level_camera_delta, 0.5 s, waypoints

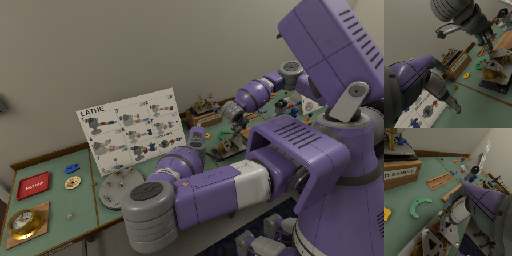R 221 637 679, 0 100 0, 68 0 73, 10, tips 14 34 124, 24 58 125, 7 59 125, -10 42 56. L 32 593 572, -2 89 46, -10 45 -89, 96, tips 15 12 123, 24 -105 124, 6 -106 125, -10 -40 66. Base. Camera 713, 0 67 74, 100 0 0

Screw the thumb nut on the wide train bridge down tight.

R501501501505430500506t500496500i500504500m500504500r500499501 L500500500t500500500i500500500m499500500r500500500 B500500500
